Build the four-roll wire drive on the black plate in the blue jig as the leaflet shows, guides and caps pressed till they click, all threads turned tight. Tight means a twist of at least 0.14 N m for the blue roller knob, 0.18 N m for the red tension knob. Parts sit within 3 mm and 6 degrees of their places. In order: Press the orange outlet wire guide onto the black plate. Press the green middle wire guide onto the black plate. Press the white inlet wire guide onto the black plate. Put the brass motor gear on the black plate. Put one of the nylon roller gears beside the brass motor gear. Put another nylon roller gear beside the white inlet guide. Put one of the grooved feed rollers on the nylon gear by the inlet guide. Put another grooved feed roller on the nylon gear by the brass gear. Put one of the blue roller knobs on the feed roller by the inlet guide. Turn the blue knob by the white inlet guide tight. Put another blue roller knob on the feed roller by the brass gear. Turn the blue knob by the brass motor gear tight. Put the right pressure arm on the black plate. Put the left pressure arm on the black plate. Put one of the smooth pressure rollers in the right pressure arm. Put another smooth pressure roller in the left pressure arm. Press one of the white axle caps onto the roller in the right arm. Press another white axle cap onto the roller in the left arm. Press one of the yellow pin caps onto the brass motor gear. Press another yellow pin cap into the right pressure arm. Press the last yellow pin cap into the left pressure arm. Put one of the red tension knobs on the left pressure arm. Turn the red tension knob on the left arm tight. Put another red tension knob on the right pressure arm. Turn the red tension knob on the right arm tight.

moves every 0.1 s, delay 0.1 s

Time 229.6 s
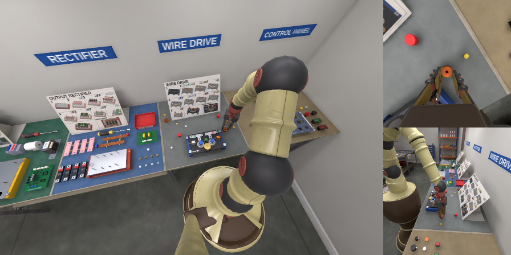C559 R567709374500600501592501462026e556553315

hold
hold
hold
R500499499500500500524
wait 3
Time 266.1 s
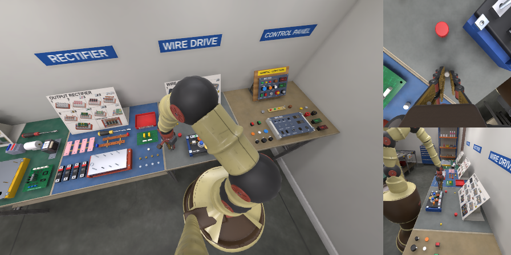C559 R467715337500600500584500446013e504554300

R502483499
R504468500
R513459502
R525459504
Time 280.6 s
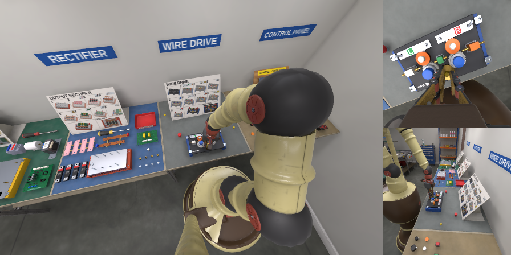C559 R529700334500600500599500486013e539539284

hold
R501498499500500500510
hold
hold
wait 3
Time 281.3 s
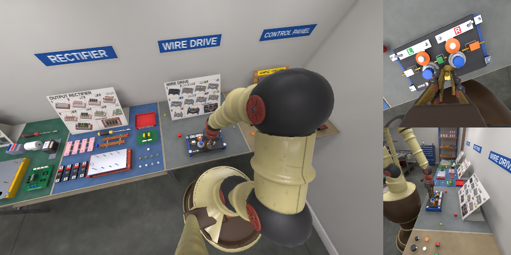C559 R529700334500600500599500487019e539539284

R501499499
hold
R502495500
R503484501
R508475505500499500500
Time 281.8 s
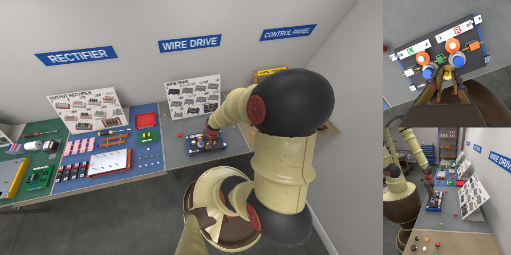C559 R529699334500600500599500487023e539539283

R517473512500497500500
R527478520500496500500
R535487528500495500500
R540495533500493499500
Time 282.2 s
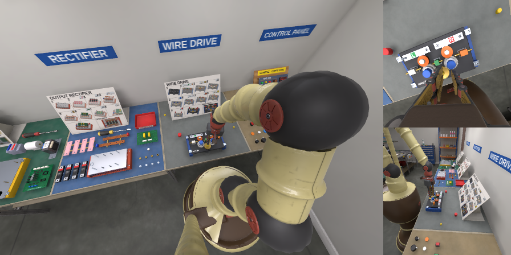C559 R535690339499600501600501490023e542536278

R542501533500492499500
R542504533500492499500
R542507532500491499500
R542510532501491499500
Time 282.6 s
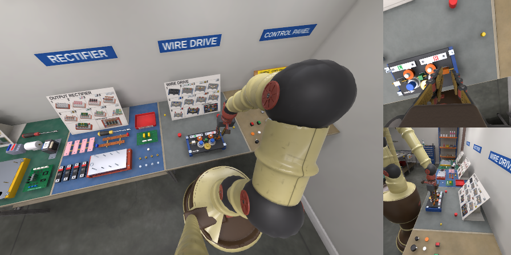C559 R552690352499600500600501501023e547538288

R541513532501492499500
R540515531501492498500
R539517530501492498500
R536518528501493499500
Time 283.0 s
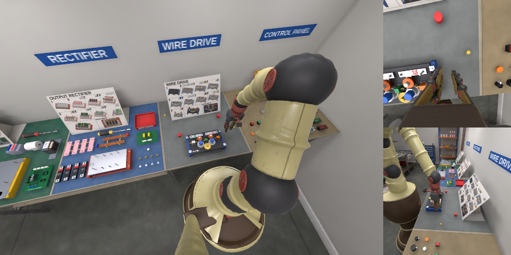C559 R568695366499600499599501513023e554544302

R531519525501495499500
R525519520501496499500
R518519513
R512516508
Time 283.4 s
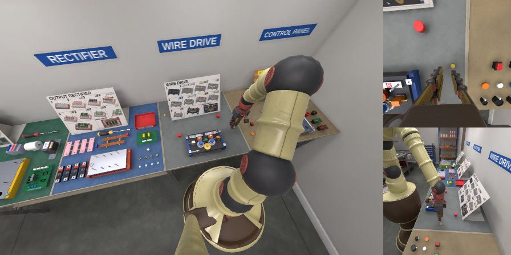C559 R582703376499600499598501521023e562552313

R506511504
R502506501
R500502500
hold
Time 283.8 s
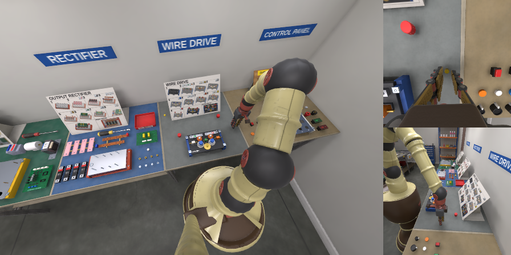C559 R585709379499600500598501522023e565556318

hold
R499499499
hold
hold
R498498498
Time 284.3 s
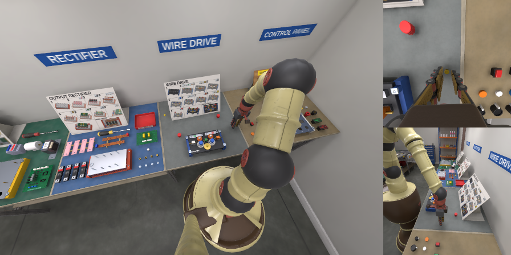C559 R585709379500600500598500522023e565556318

hold
hold
hold
R499506499500500500505
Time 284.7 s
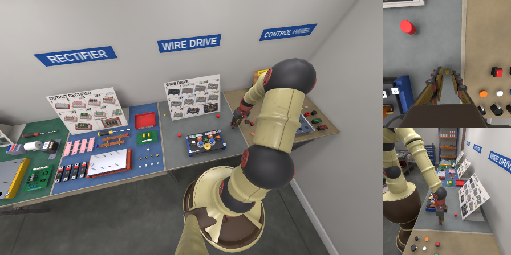C559 R585709379500600500598500522023e565556318

R498514498
R498514498
R499508498
R500503498
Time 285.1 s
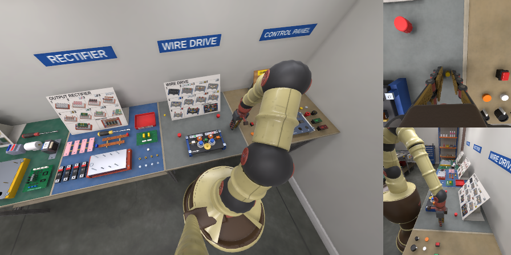C559 R584714378500600500598500522027e565559320

hold
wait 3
R499498499500500500479
hold
hold
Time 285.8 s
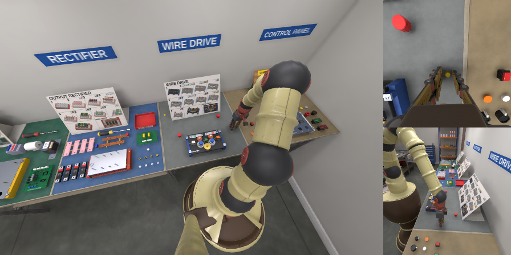C559 R585715378500600500598500522028e565559321

hold
hold
hold
hold
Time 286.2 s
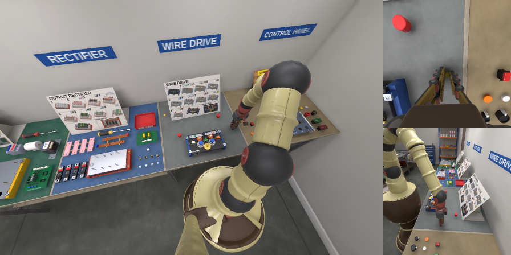C559 R584715378500600500598500522013e565559321

hold
hold
hold
hold
hold
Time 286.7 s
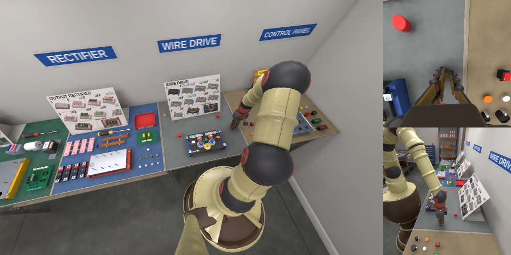C559 R584715378500600500598500522013e565559321

R499484498
R496470498
R487459494500499499500
R476459489500498500500
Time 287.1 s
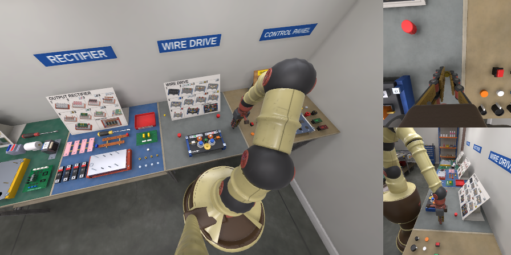C559 R583707378500600500598500522013e564556317

R465463486500496500500
R456470483499495500500
R451478481499495500500
R449483481499495501500
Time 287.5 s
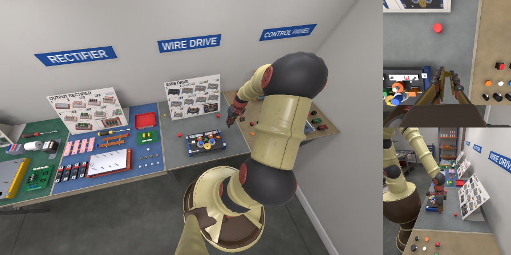C559 R568693372501600501596498527013e555546306

R448487480499495502500
R447491479499495501500
R448496479500495501500
R450500480500496501500
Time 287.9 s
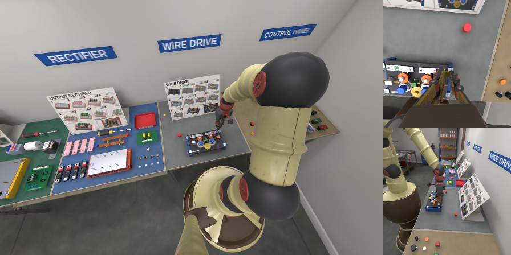C559 R547689365502600500594498534013e546540296

R457505483499497502500
R466510486499498502500
R478514491
R488514495
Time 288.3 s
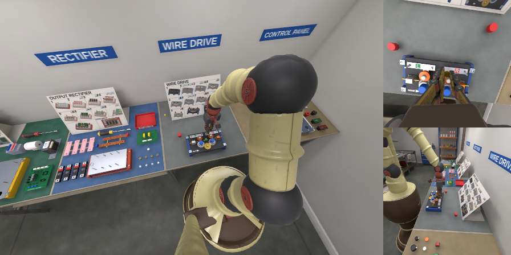C559 R531692359501600500593499538013e540540294

R496511497
R500507498
R501503499
R501501499
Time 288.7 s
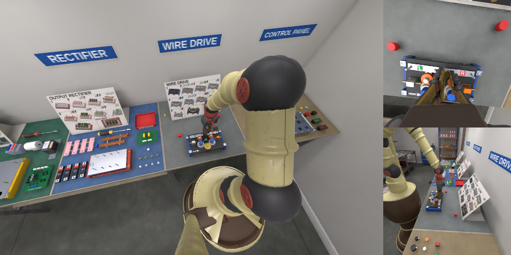C559 R528696357500600500593500538013e538542296

hold
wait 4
R502499500
hold
R502498500
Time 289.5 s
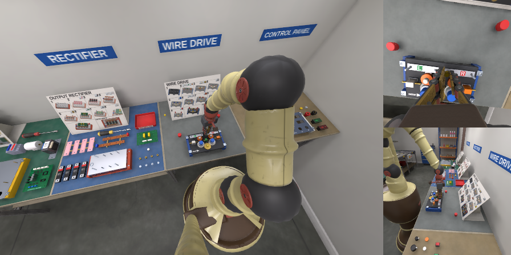C559 R529697358500600500593500538013e538542297

hold
R501498499
hold
R501502499
R501505499
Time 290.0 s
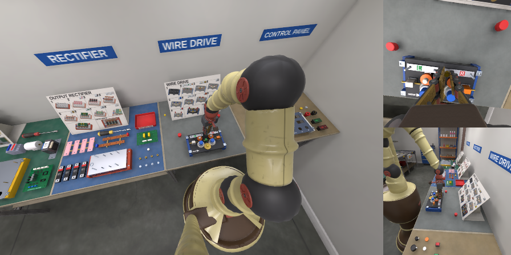C559 R529697358500600500593500538013e538542297

R501506499
R501505500
R501505499
R501505499
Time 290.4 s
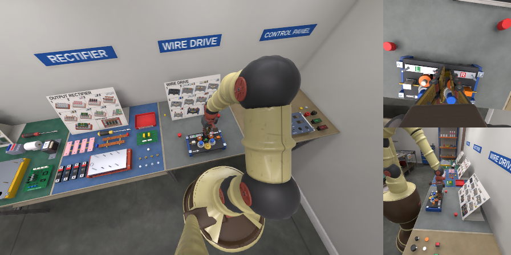C559 R529699358500600500593500538013e538543299

R501505499
R501507499
hold
hold
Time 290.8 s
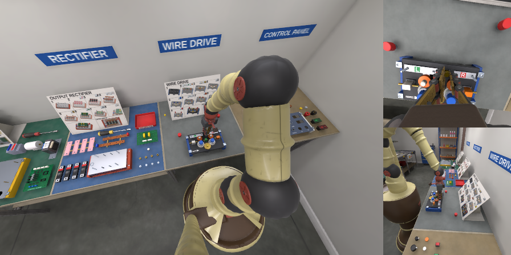C559 R529700359500600500593500538013e538544301

R501504499
R501501499
R501499499
R501497499
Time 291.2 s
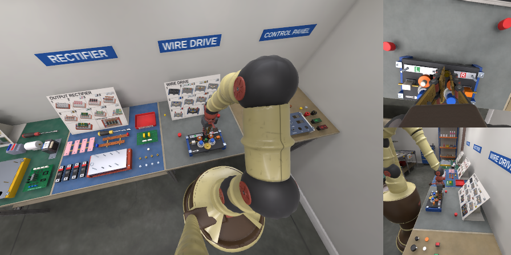C559 R529700358500600500593500538013e538544300

hold
R501496499
hold
hold
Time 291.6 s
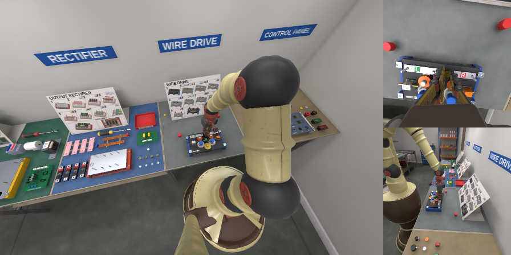C559 R529700358500600500593500538013e538544299

R501498499
hold
hold
hold
R501499499
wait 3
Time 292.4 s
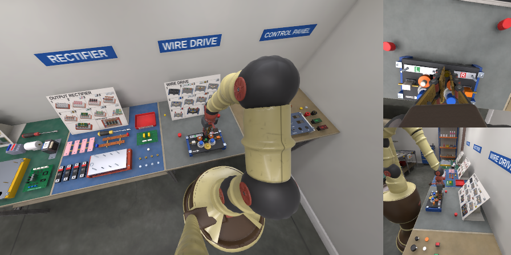C559 R529700358500600500593500538013e538544299

R501499499500500500515
hold
hold
hold
hold
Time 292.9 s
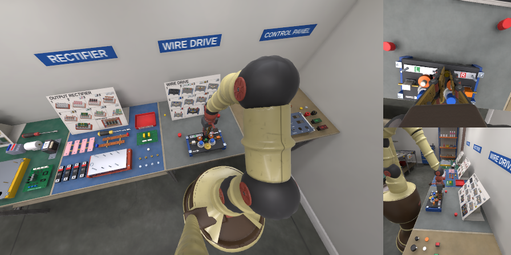C559 R529700358500600500593500538016e538544299

hold
R500496500
R498487500
R492479501500499500500
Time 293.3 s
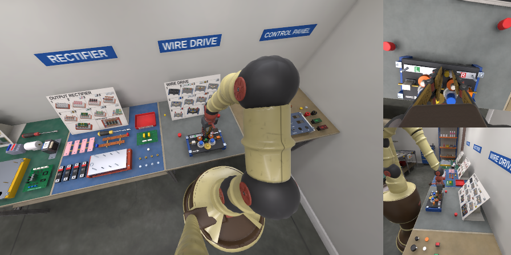C559 R529700358500600500593500538028e538543299

R477478505500495500500
R463483509500491500500
R453489513500486500500
R450492514500483500500
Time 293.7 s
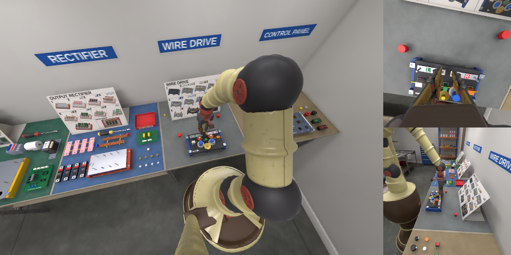C559 R520692360501600500590499544028e535541296

R451495514500482501500
R454497514500481501500
R457499515500481501500
R459500515500481501500
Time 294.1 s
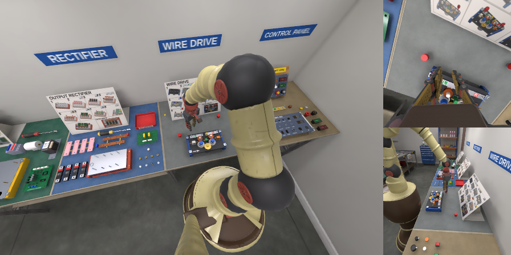C559 R500690366502600500576499565028e527543300

R460502515500481502500
R461502516500481502500
R462503517500481501500
R463505519500481501500
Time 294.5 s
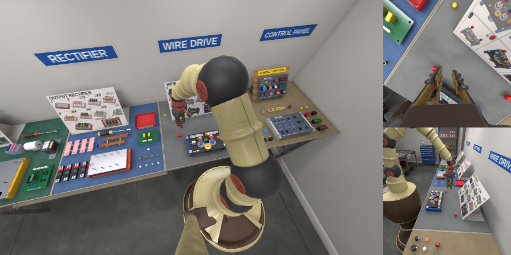C559 R482691373501600500555500583028e518548307

R463506520500481501500
R463507522501482501500
R463509524501482501500
R463511527500481501500
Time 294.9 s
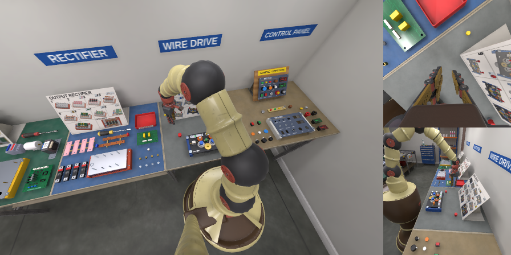C559 R466694382501600500530500595028e509556315

R466514532500482501500
R470518535501484501500
R477519535501487501500
R485517532501490501500
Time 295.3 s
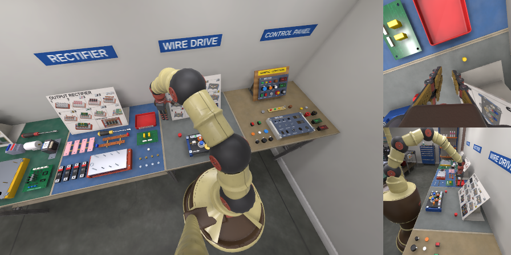C559 R452701395501600499505501600028e499568325

R494514526
R499511520
R502507514
R503504509501500501500
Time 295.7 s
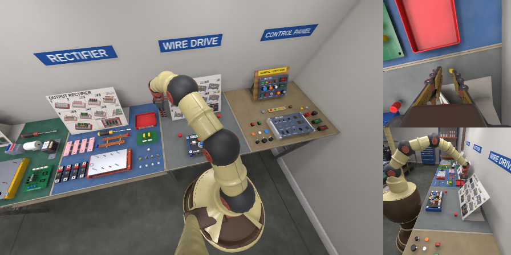C560 R447708406501600499496501600028e495580333

R502501505
hold
hold
R501499499
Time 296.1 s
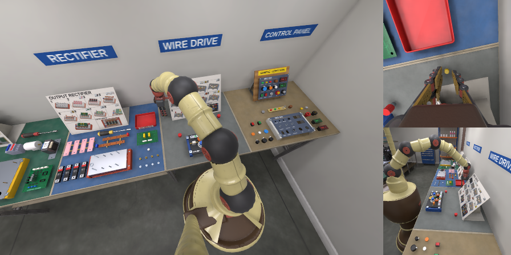C560 R447710409501600500496500600028e495582335

R502506499
R502512500
R502513500
R501507500
